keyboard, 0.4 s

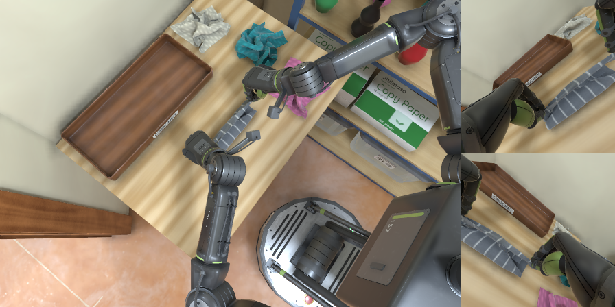R 70 836 386, -7 100 -2, -82 -4 57, 0, tips 15 42 125, 22 49 125, 5 48 126, -13 47 122, -28 49 109. L -60 850 231, 1 100 6, 69 3 -72, 0, tips 15 -35 124, 19 -48 125, 5 -46 125, -12 -47 122, -28 -49 110. Base. Camera 933, 1 97 25, 100 -1 0

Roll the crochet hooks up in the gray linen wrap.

R> d14 f9 s10 L> d11 f6 s9
